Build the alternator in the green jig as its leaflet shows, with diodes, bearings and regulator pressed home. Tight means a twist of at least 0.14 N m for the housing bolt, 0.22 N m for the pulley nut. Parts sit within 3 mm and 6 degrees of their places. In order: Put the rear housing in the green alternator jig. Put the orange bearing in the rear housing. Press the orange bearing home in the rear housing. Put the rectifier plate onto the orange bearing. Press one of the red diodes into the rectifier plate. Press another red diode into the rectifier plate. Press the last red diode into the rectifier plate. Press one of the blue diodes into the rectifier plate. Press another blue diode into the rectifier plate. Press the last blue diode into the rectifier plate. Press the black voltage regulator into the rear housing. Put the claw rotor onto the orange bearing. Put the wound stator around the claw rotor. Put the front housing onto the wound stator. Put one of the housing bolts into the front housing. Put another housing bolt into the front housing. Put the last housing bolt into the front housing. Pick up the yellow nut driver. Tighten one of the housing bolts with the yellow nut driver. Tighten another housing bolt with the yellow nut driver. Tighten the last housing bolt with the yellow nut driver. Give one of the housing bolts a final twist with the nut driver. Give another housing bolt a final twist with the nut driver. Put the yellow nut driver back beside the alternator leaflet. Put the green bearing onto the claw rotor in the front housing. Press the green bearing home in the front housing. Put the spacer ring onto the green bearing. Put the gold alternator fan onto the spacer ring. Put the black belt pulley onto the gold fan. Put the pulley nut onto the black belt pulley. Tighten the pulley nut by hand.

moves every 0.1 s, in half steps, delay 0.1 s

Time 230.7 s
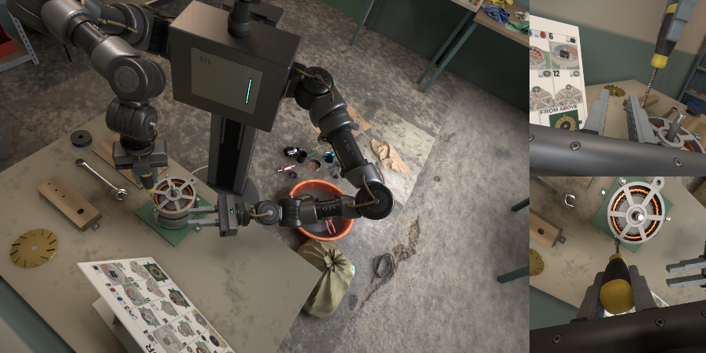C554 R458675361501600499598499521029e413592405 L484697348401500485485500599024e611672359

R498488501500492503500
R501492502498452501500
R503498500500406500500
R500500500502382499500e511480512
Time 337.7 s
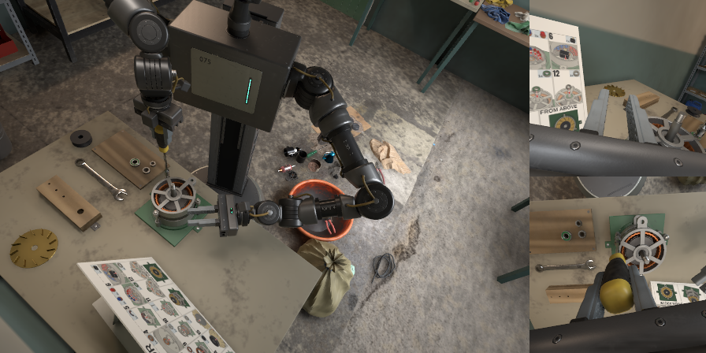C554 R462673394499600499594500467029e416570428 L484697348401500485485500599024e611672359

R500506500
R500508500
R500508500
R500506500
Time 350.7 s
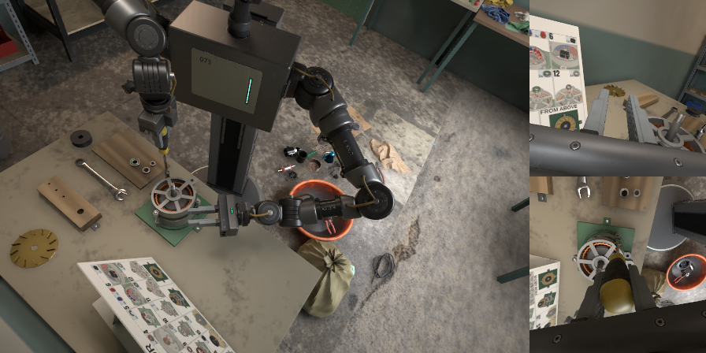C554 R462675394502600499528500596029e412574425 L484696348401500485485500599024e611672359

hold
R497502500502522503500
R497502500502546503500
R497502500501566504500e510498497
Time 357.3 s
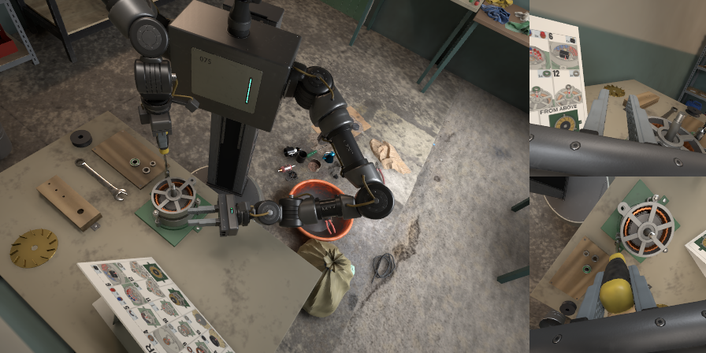C554 R461675394499600500528501404029e417570427 L484696348401500485485500599024e611672359

R497504500498556501500
R497504500500566500500e502502499
R497504500500570500500
R500504500500566503500
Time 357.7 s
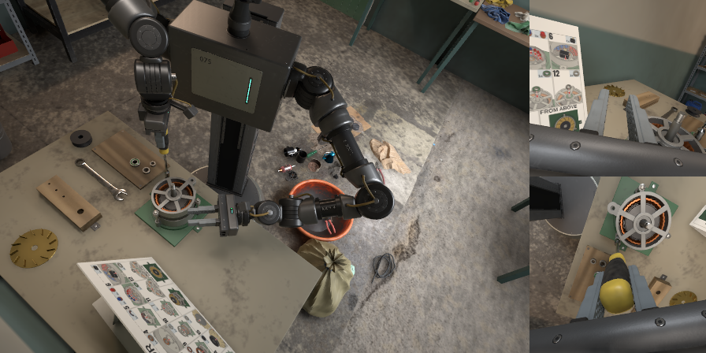C554 R461675394500600501490501400029e416571427 L484697348401500485485500599024e611672359

R500504500500544503500
hold
L500500500
hold
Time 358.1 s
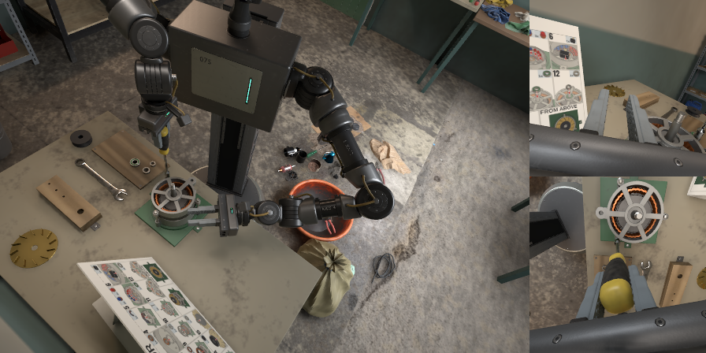C554 R461675394499600501466500406029e417571427 L484696348401500485485500599024e611672359

hold
R497504500500524500500
R498504501500548500500e502500499
R498504501501566502500
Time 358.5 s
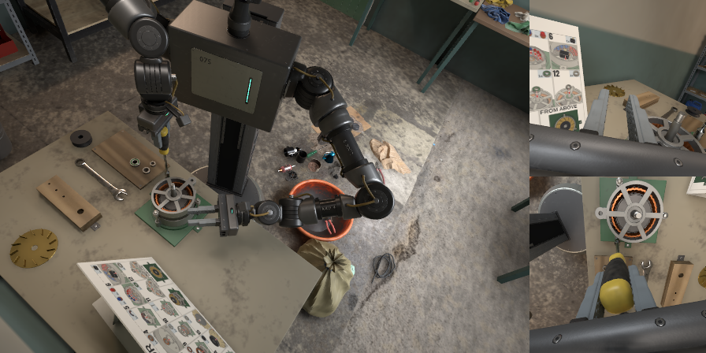C554 R461675394500600501456500410029e416571427 L484696348401500485485500599024e611672359

R498504501501576502500
R498502501501580502500
R498500501500574503500e503500500
R498500501500548503500
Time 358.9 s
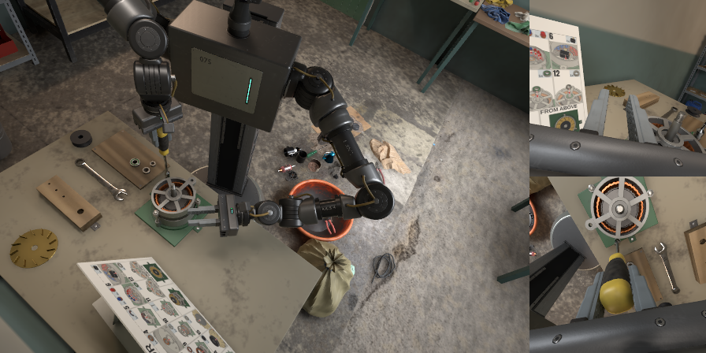C554 R461675394500600501413501450029e415572426 L484697348401500485485500599024e611672359

hold
hold
hold
R497500500501522502500
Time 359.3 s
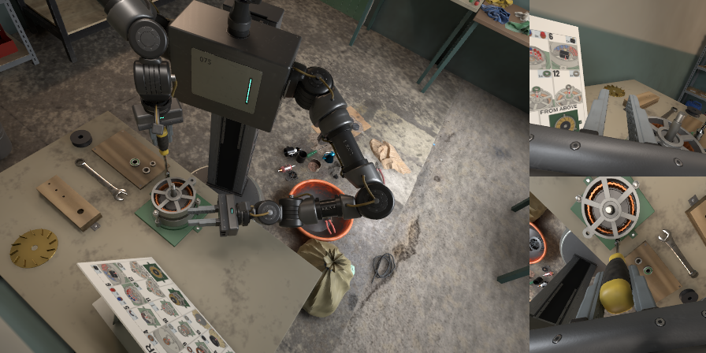C554 R461675394500600501410501457029e415572426 L484696348401500485485500599024e611672359

R497500500500544503500
R498500501500562503500e504496502
R498500501500572503500
R498500501500576503500
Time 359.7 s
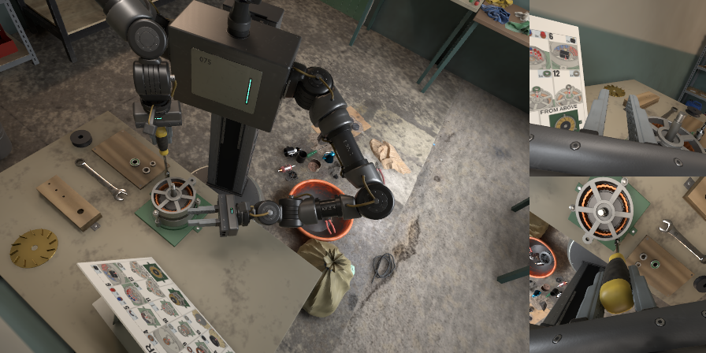C554 R461675394501600501400501496029e415572426 L484696348401500485485500599024e611672359

R497500500500572503500e503498500
R497500500500548503500
hold
hold
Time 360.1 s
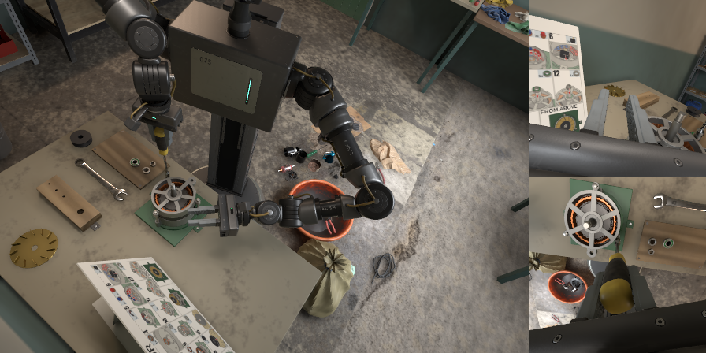C554 R461675394501600501404501528029e414572426 L484696348401500485485500599024e611672359

hold
R497500500500514503500
R497500500500526503500
R497500500500540503500
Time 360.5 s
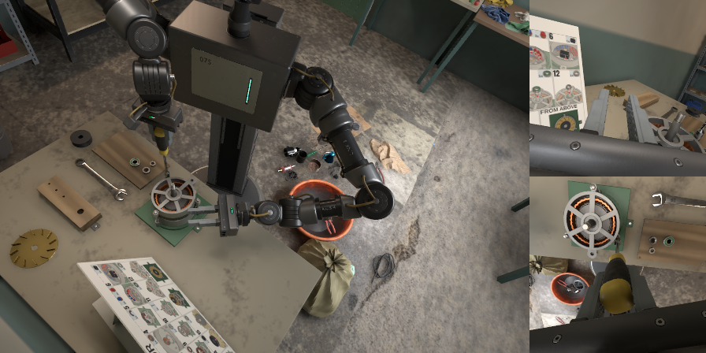C554 R461675394501600501406501533029e414572426 L484697348401500485485500599024e611672359

R497500500500546503500
R497500500500532503500
R497500500500516503500
hold
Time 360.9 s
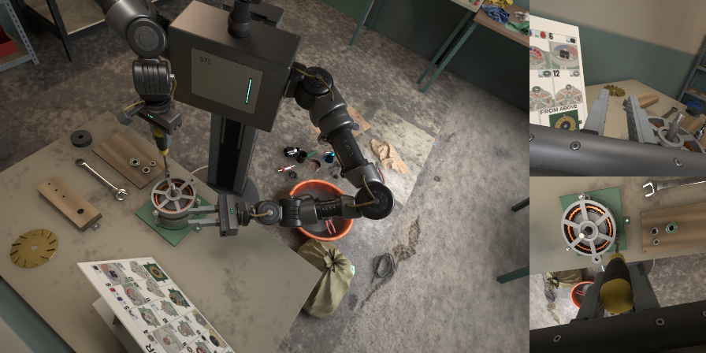C554 R461675394501600501415501553029e413573426 L484697348401500485485500599024e611672359

hold
R497500500500498503500
R497498500500492503500e511492505
R497490500500492503500
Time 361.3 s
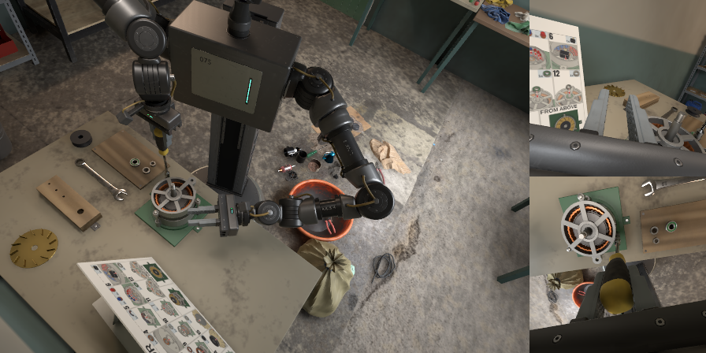C554 R461675394502600501415501552029e414573426 L484697348401500485485500599024e611672359

R497480500
R498470494500494503500
R498468484500488500500
R494476465500476500500
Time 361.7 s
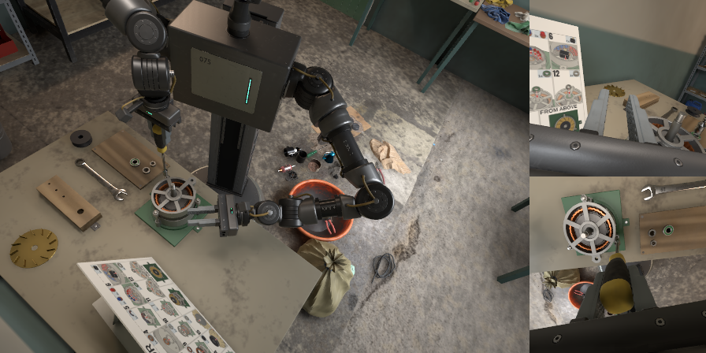C554 R461670393500600501412500548029e414570429 L484696348401500485485500599024e611672359

R489486444500464500500
R486492423500450500500e523506478
R481492410500440500500
R480490405498438501500e523520461
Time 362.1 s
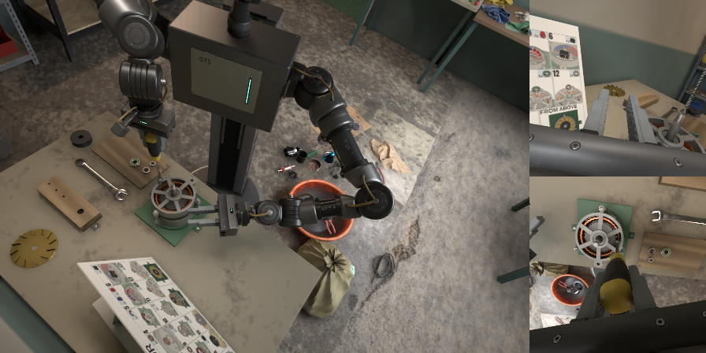C554 R458668378500600502401500516029e419572424 L484697348401500485485500599024e611672359

R483492409497440500500
R484496425499450498500e518522464
R489498444500462500500e513520471
R494502468498476501500e506516478
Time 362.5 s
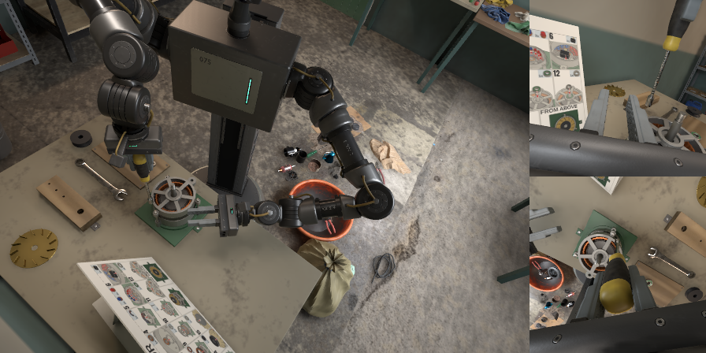C554 R454667362500600502402500480029e422577417 L484697348401500485485500599024e611672359

R499508486e503510488
R500508497
R500506500500500500500
hold
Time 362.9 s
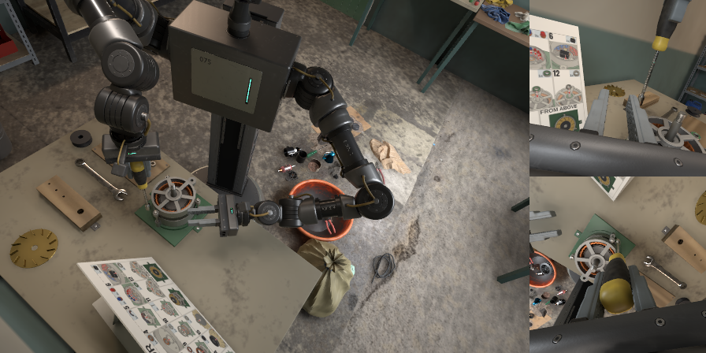C554 R454668360499600501403500476029e423578415 L484697348401500485485500599024e611672359

hold
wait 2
R501500502
R505504504
R511510505500504500500
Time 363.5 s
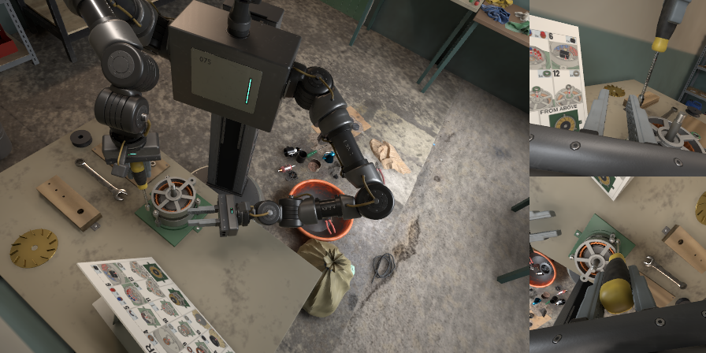C554 R455669360499600501403500476029e423578415 L484697348401500485485500599024e611672359

R516512505500506500500
R516512505500506500500
R512510503500504500500
R507508502
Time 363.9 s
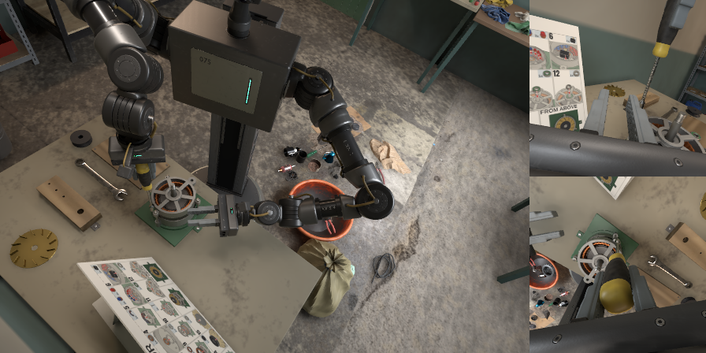C554 R458671361499600501402500479029e423579413 L484697348401500485485500599024e611672359

R504508502
R501506502
hold
R500500500
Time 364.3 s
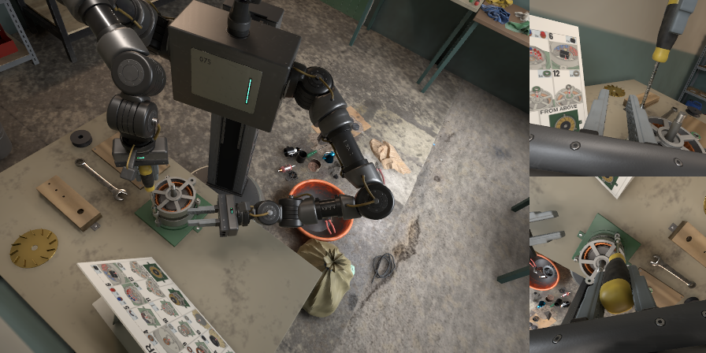C554 R458673362500600501402500480029e423580412 L484697348401500485485500599024e611672359

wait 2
R500500500
R500502500
R500504500
R500506500
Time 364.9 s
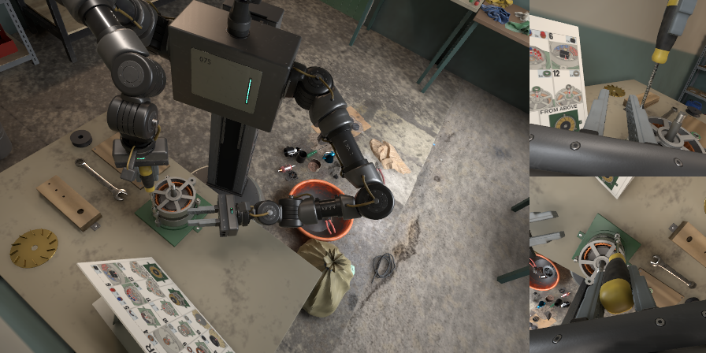C554 R458674361500600501402500480029e423581412 L484697348401500485485500599024e611672359

R500508500
R500508500
hold
hold
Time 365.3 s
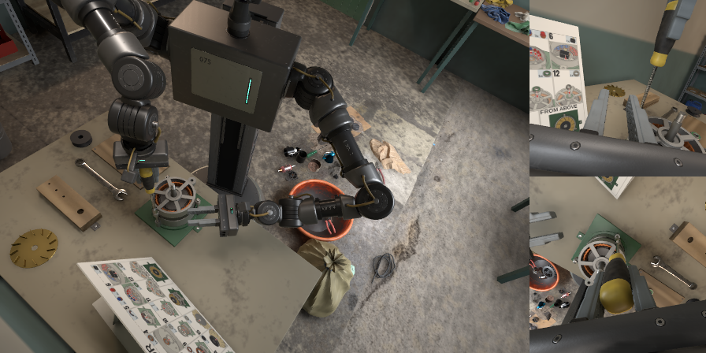C554 R458675361499600501402500480029e423581411 L484697348401500485485500599024e611672359

R500502503500528500500
R500502500500558500500
R500504500500572500500
R499502498499570498500
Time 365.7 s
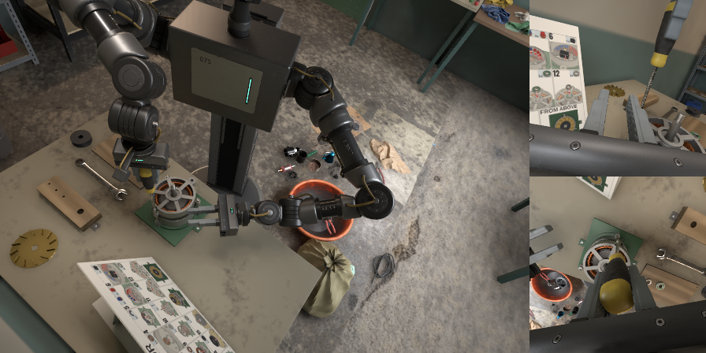C554 R458675362500600501401499512029e422583410 L484697348401500485485500599024e611672359

R499502498499570498500e486510495
R499502498500572500500
R500502500500572500500
R500502500500570500500
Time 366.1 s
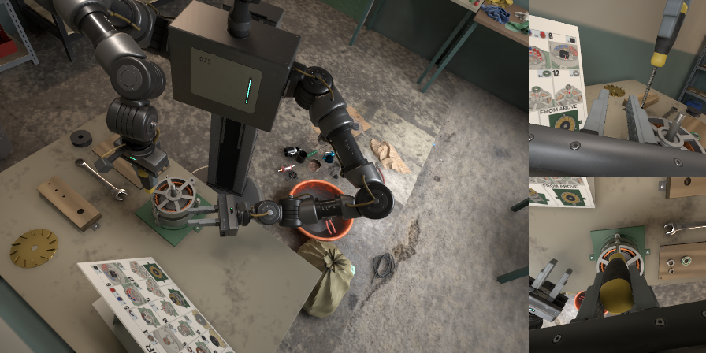C554 R458675362500600501419500559029e419585409 L484697348401500485485500599024e611672359

R499502498500570500500
R499502498500566500500
R500498500498542501500
R500498500498518501500
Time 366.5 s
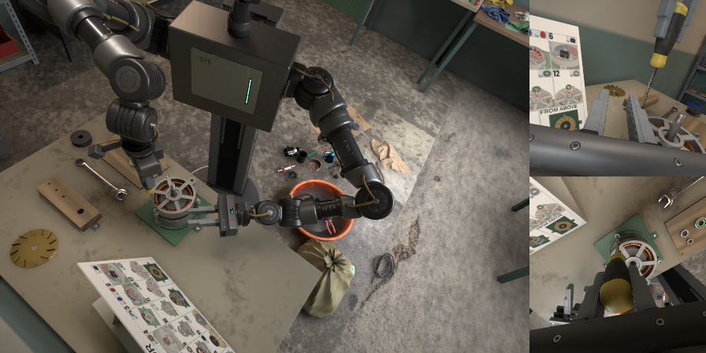C554 R458675361501600501451500587029e417588407 L484697348401500485485500599024e611672359

hold
hold
R500498500498522501500e500498503
R500498500498548501500
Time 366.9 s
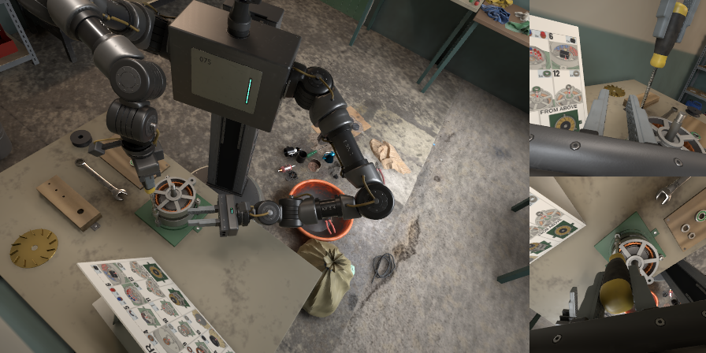C554 R458675361501600501457500590029e417588407 L484697348401500485485500599024e611672359

R500498500498566501500
R497498500500576500500
R497498500500580500500e491510494
R498498501500576500500
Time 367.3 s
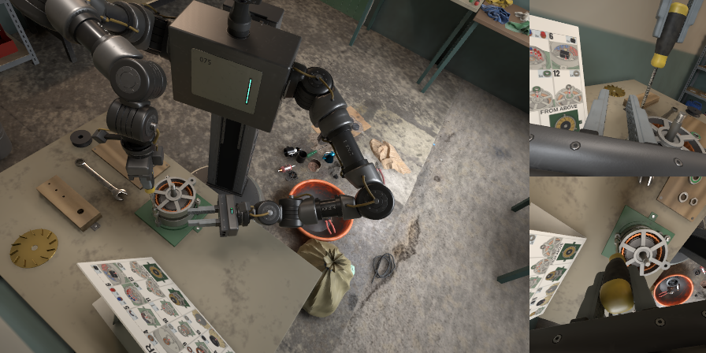C554 R458675361501600500507500600029e415591406 L484697348401500485485500599024e611672359

R500498500498550501500
hold
hold
hold
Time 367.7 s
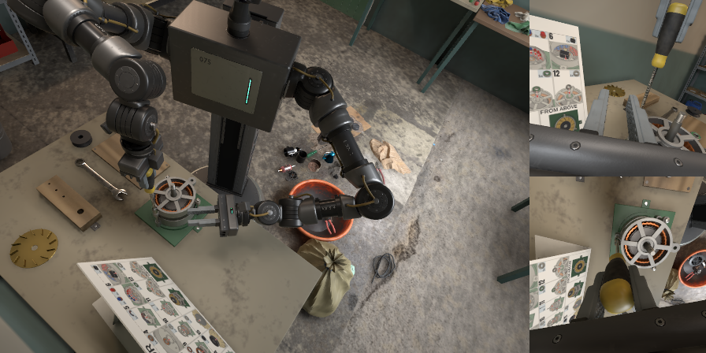C554 R458675361501600500527500596029e414592405 L484697348401500485485500599024e611672359

R498498501500522500500
R498498501500544500500
R498500501500562500500e498506497
R500500500500570500500
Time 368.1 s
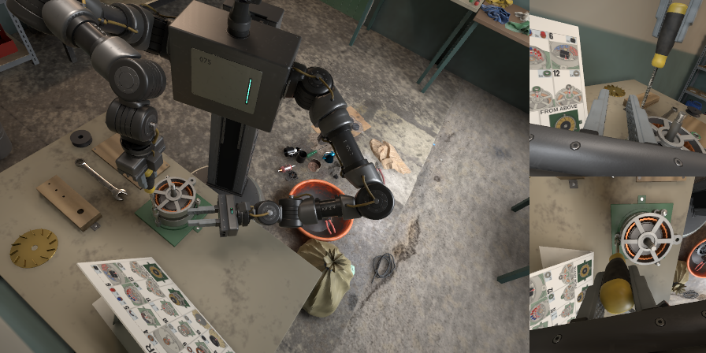C554 R458675361501600500551500586029e413593405 L484697348401500485485500599024e611672359

R500500500500576500500e504494502
R500500500500572500500
R500500500500548500500
R500500500500522500500
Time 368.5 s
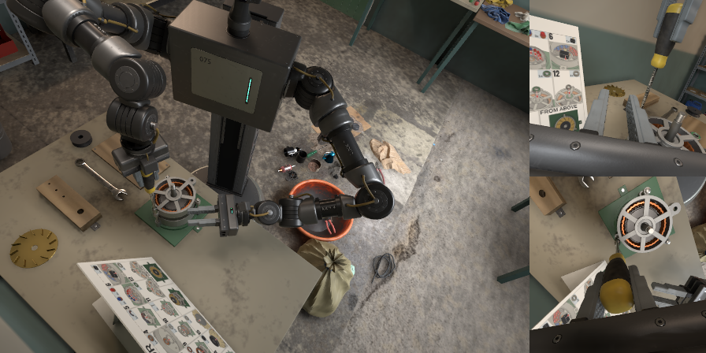C554 R458675361501600499582500557029e414592405 L484697348401500485485500599024e611672359

hold
hold
R498500501500522500500
R498500501500538500500
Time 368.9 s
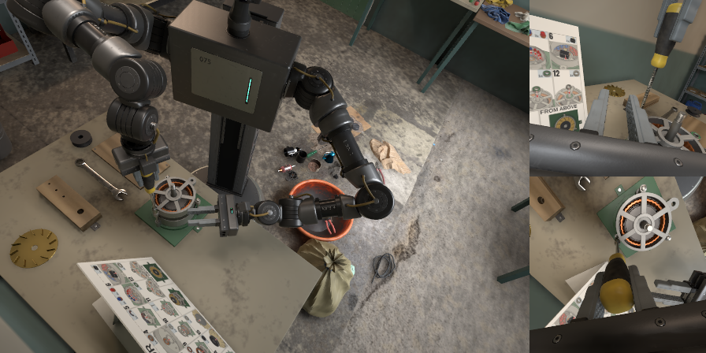C554 R458675361501600499587500548029e413593404 L484697348401500485485500599024e611672359

R500500500500554500500e500504497
R500500500500558500500
R500500500500542500500
hold
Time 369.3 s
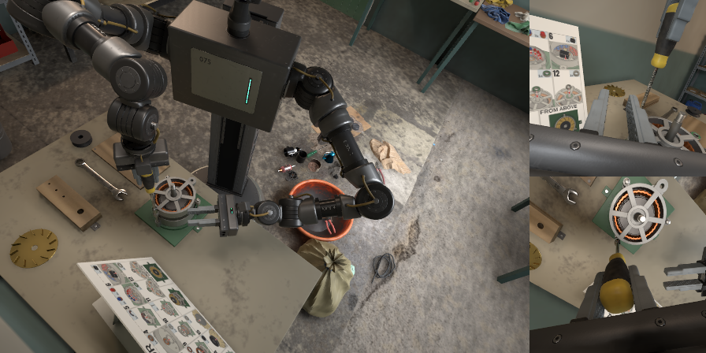C554 R458675361500600499597500523029e413594404 L484697348401500485485500599024e611672359

hold
hold
R500500500500500500500
R500498500500496500500
R500488500500496500500e506486508
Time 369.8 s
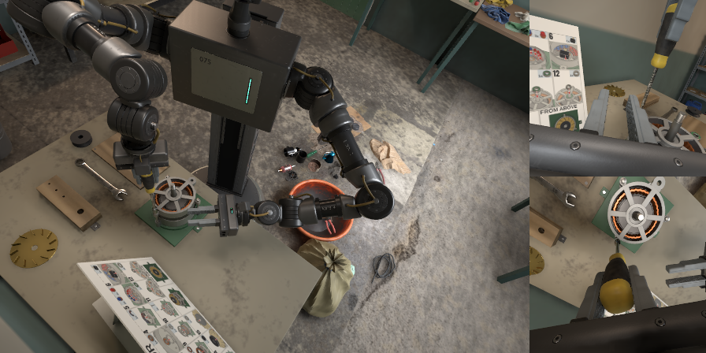C554 R458675361500600499597500523029e413594404 L484697348401500485485500599024e611672359

R501478502500496500500e511474515
R502466503500490500500e517464523
R506466505498480501500e517468520
R509478506498462501500e515478514
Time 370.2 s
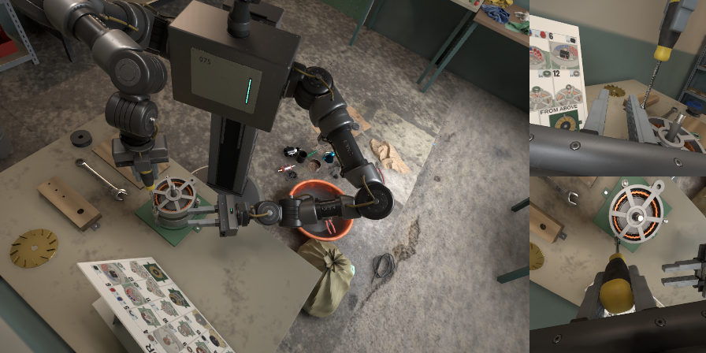C554 R459670362500600499595500530029e416588407 L484697348401500485485500599024e611672359

R514490505500444500500e516484508
R518498507501426502500
R523498511501414502500
R527496513500408500500
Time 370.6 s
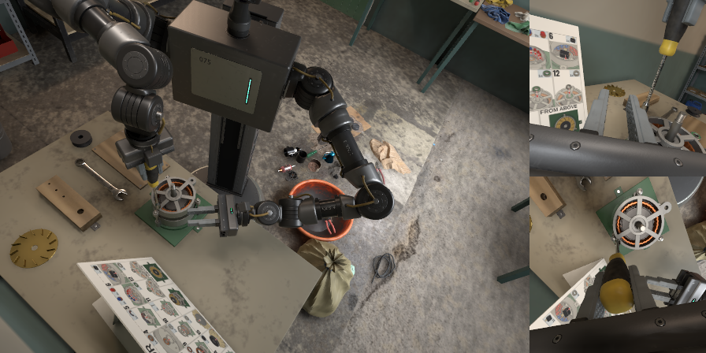C554 R462669363500600499569501572029e419585409 L484697348401500485485500599024e611672359

R527496513500408500500
R523496511500408500500
R523496511501408502500
R524496509500408500500
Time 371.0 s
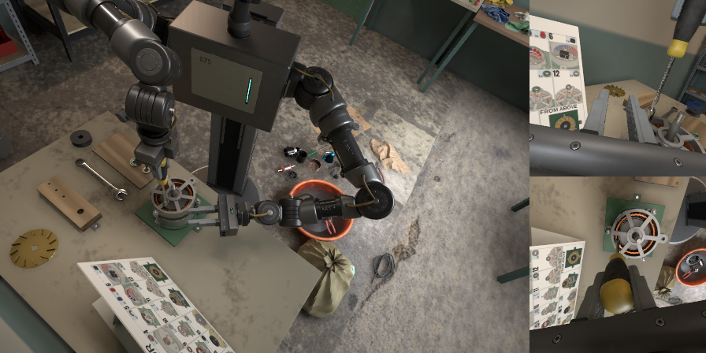C554 R467668365500600500510500599029e423582410 L484697348401500485485500599024e611672359

R525496511500408500500
R525496511500408500500e528480514
R524496512500408500500
R523496511500408500500
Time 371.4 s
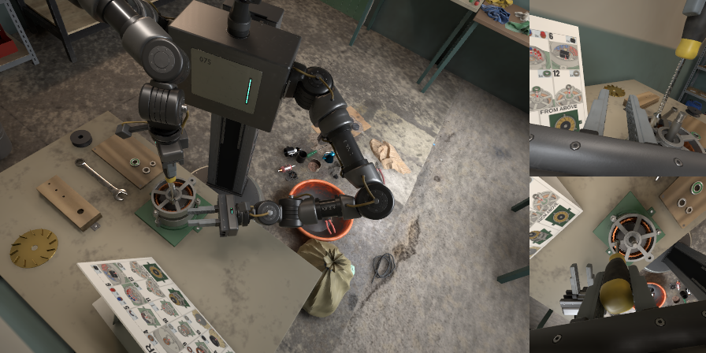C554 R473668367500600500447500585029e429579413 L484697348401500485485500599024e611672359

R523496511500406500500
R524496509500408500500
R525496511500408500500e532482516
R525496511500408500500
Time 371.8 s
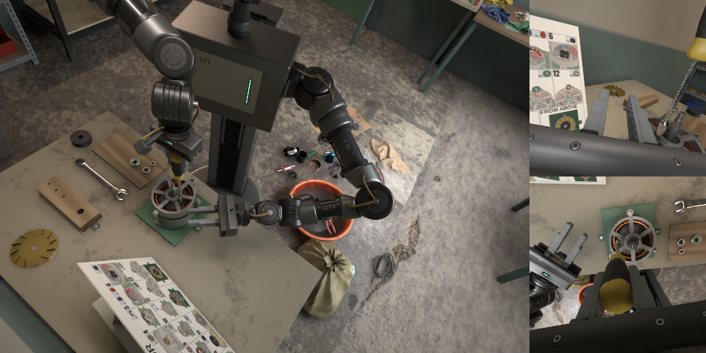C554 R478667369500600500406500534029e434576415 L484697348401500485485500599024e611672359

R524496512500408500500
R523496511500410500500
R522498509500412500500
R519498509500426500500
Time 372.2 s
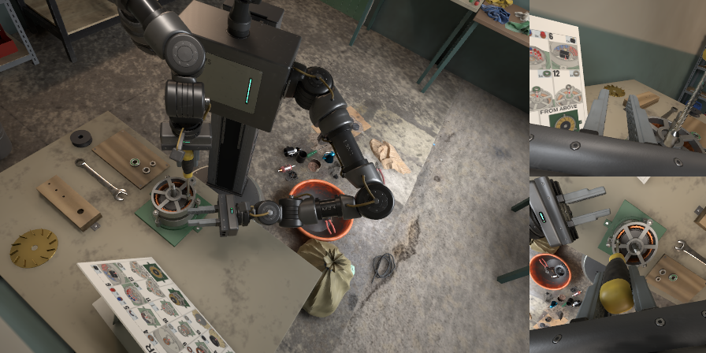C554 R483667372499600500405499470029e440573418 L484697348401500485485500599024e611672359

R515500507502444499500e523490511
R509504506502464499500e516496505
R505508504500480500500
R501508502
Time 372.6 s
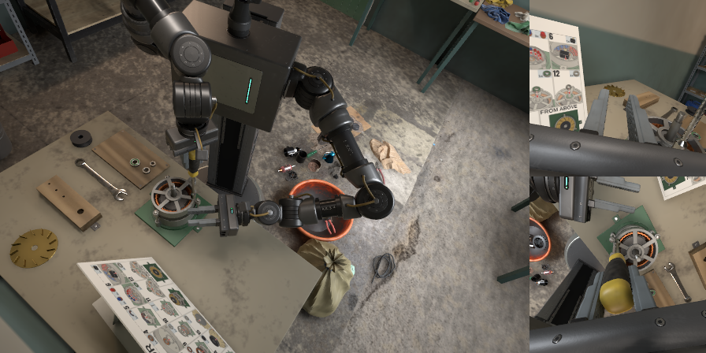C554 R485668373499600501418500443029e443572419 L484697348401500485485500599024e611672359

R500506500
hold
R500500500
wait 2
R501502502
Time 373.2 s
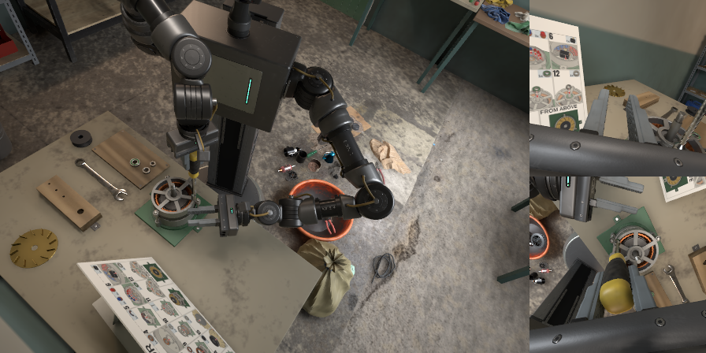C554 R485669373499600501418500443029e443572419 L484697348401500485485500599024e611672359

R505504504500502500500
R510508507500504500500
R513512511500504500500
R513512511500504500500
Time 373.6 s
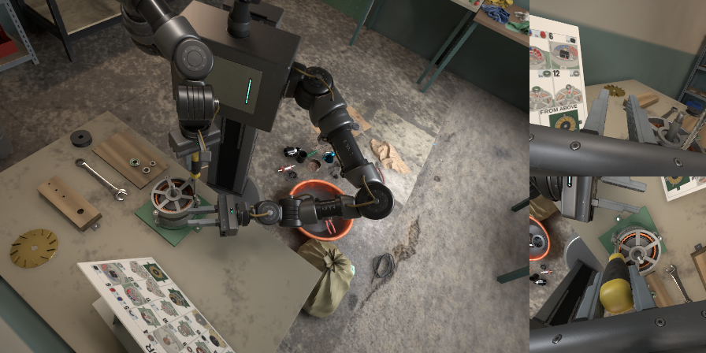C554 R487671374499600500417500445029e444573418 L484697348401500485485500599024e611672359

R510512510500504500500
R506508505
R502506503
R500504500
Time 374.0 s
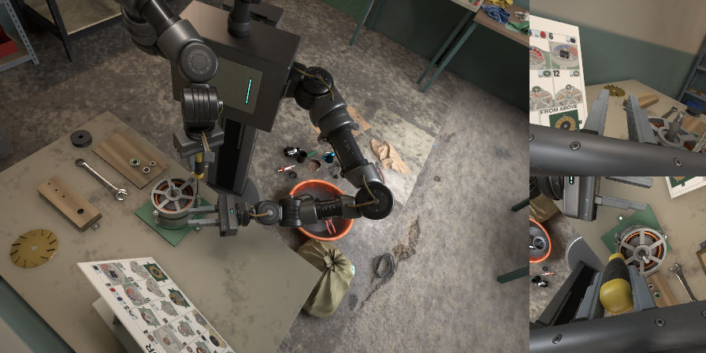C554 R488672375499600500416500446029e444574417 L484697348401500485485500599024e611672359

R500504500
hold
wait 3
R498500501
R498504501
